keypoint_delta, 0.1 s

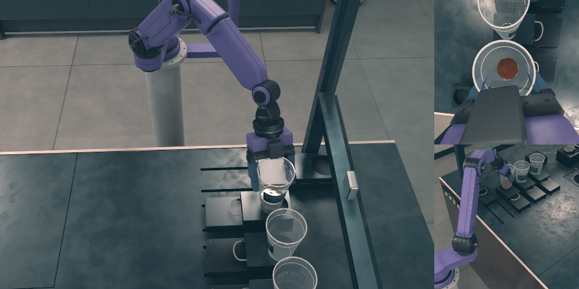R 142 904 654, 12 89 -44, -96 0 -27, 76. Camera 1942, 1 76 65, 100 -1 0

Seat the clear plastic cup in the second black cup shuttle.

R507505500496500501505500502
